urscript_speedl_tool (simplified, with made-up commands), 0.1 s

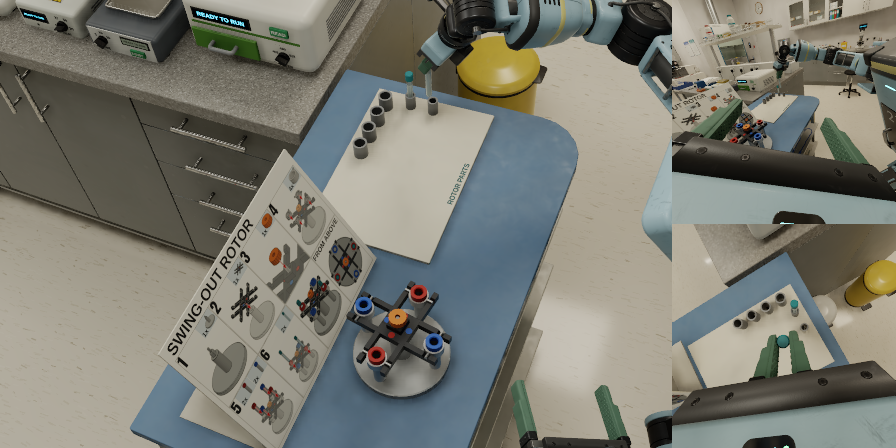R 45 1200 1232, -37 87 32, 66 1 75, 16. L 172 1070 482, -10 7 99, 92 37 7, 110. Base. Camera 2296, -9 81 58, 99 11 0

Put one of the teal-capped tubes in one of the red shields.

right: speedl(in_tool([-0.078, -0.214, -0.068, 0.20, -0.01, -0.43]), a=5)
right: rq_move(232)
left: speedl(in_tool([0.000, 0.000, 0.000, 0.00, 0.00, 0.00]), a=5)
left: rq_move(0)
set_base([0.000, 0.000, 0.00])
